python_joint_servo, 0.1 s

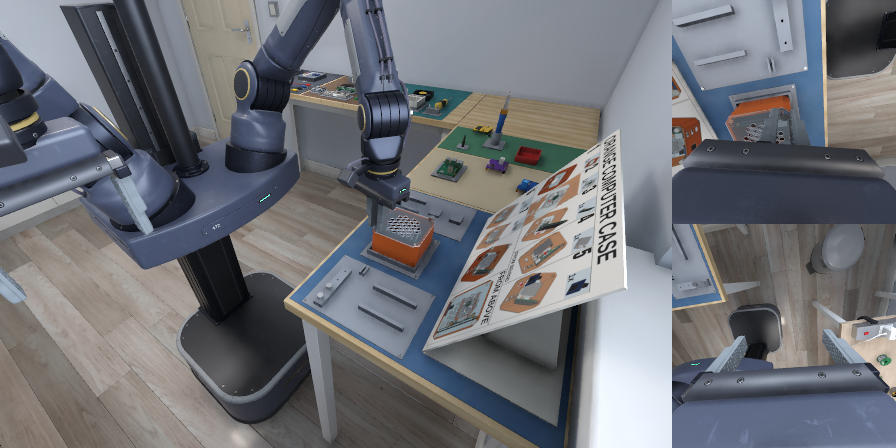R joints 5 1 2 107 -21 72 4, 362 -300 273, 0 0 -100, 0 -100 0, 110. L joints -5 42 8 103 -36 46 -62, 460 124 83, 0 0 -100, -98 21 0, 16. Torso joints 531. Base. Camera 716 -312 484, -50 60 -62, 78 62 -4
right.servo_j([0.090, 0.015, 0.035, 1.876, -0.369, 1.253, 0.064])
right.gripper.move(0.110)
left.servo_j([-0.095, 0.724, 0.147, 1.795, -0.630, 0.805, -1.088])
left.gripper.move(0.016)
torso.move(0.531)
base.move(0.000, 0.000, 0.000)

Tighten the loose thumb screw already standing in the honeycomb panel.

left.servo_j([-0.188, 0.718, 0.023, 1.796, -0.528, 0.771, -0.641])
